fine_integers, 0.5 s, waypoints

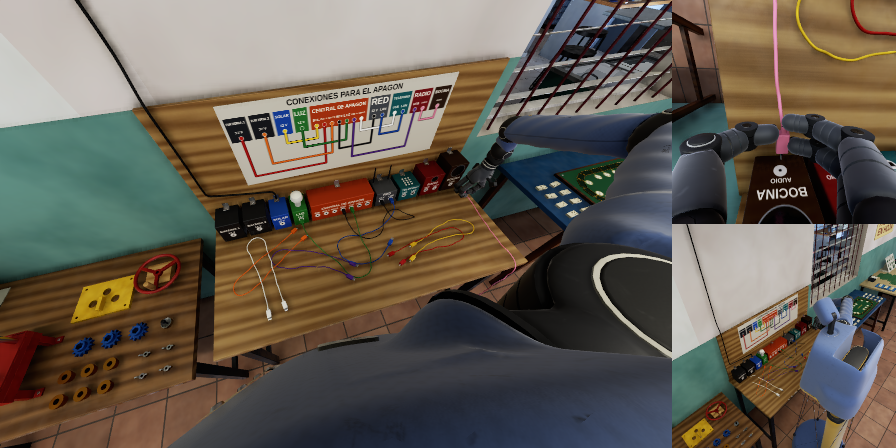R 630 -888 66, 7 10 -99, 9 99 10, 6, tips 0 -17 159, 15 7 161, -15 15 161. Base. Head -20 54. Camera 124 -37 883, 55 -19 -81, -34 -94 -1
62988,-88840,6609,1374,30709,1535,591,0,-1743,15873,1517,668,16059,-1517,1528,16056,0,0,0,-3492,9438

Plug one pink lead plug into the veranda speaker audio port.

66546,-89017,3491,1557,30548,1533,0,0,-610,15238,1517,-262,15514,-1517,501,15560,-4,-4,-2,-3487,9435
